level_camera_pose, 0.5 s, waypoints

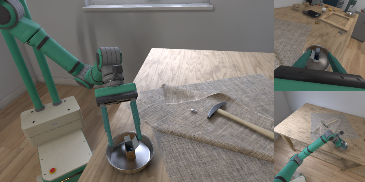R -62 436 400, 18 65 -74, -97 0 -24, 76. Camera 519, -3 55 83, 100 6 0
R485609350518565426403500476076

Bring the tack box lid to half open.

R480607349518565426403500477076
